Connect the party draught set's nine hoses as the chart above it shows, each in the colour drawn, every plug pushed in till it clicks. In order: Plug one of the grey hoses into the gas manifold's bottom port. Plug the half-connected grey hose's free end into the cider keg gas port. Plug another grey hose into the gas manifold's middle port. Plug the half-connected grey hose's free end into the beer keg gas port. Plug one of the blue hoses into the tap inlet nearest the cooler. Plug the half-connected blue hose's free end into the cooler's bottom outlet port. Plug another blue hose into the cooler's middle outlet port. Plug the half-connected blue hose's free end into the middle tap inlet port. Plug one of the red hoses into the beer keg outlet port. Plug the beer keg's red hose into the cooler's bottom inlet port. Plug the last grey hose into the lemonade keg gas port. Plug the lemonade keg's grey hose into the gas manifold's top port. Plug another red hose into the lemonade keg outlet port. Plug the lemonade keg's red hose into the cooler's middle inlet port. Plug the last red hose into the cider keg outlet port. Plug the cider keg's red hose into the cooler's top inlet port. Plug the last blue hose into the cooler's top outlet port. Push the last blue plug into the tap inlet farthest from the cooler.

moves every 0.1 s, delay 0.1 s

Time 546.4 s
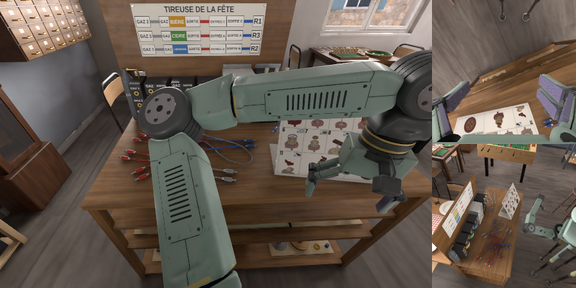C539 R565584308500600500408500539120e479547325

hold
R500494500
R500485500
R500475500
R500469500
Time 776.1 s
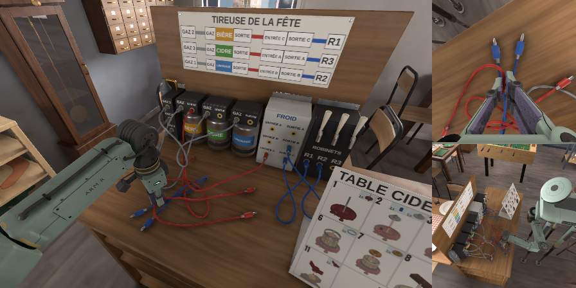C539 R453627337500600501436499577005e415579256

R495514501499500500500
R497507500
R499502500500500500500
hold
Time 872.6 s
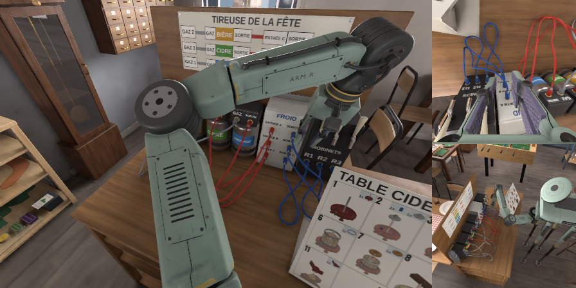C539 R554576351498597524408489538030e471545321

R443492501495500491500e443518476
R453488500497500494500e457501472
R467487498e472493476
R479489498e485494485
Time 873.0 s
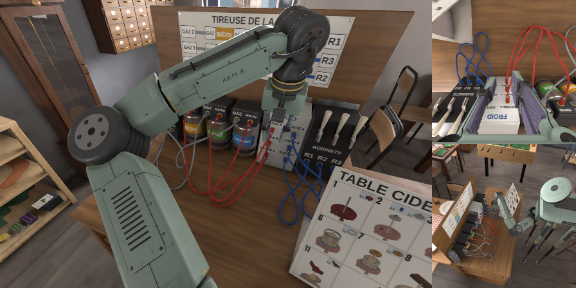C539 R535572351508598520408500538030e452549311

R491495499
hold
R499500500
hold
hold
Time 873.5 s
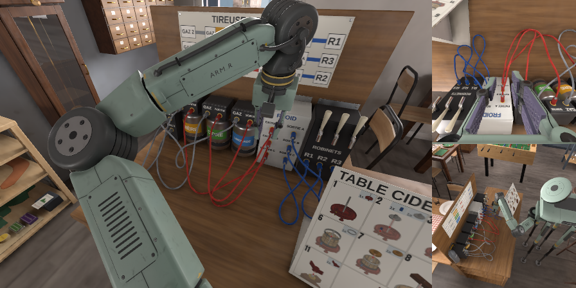C539 R532570351508598519408500538030e451548310

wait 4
R488498498500500500530
R473495495500499500500
R456492491500497499500e469497467
R446490488501496499500e463495456
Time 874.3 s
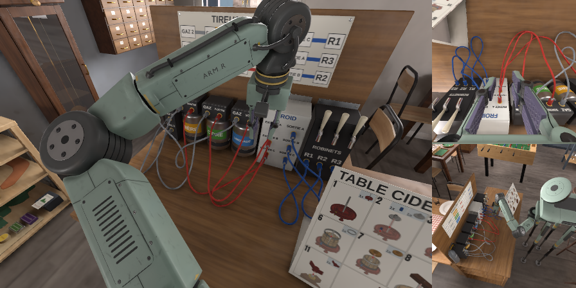C539 R525569350508598520407500537038e443549303

R441490487502493499500e463500453
R441490487502491499500e467496447
R447492489502491500500e474495450
R454492490502492500500e481499460
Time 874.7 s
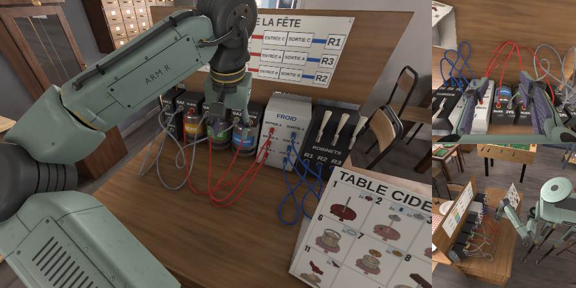C539 R501565344507597523404501528060e430547282

R467494493501495500500
R479497496
R490499498
hold
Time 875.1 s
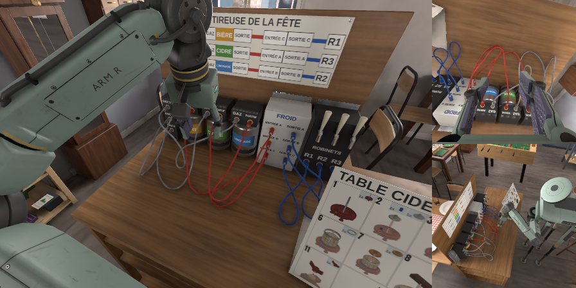C539 R489563342506597525402501522060e426550275

hold
hold
hold
hold
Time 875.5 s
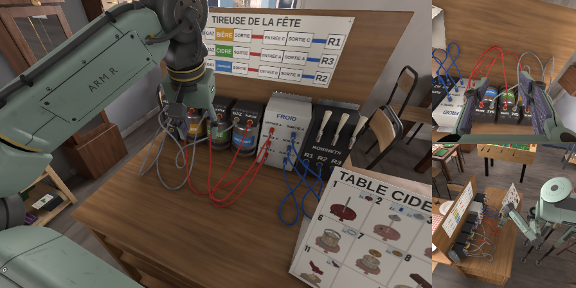C539 R488563342506597525402500522060e426549275

hold
hold
hold
hold
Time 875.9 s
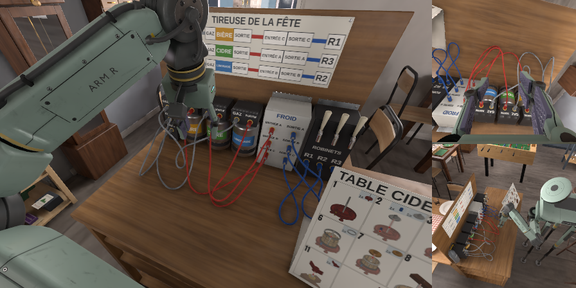C539 R489563342506597525402500522060e426549275

done
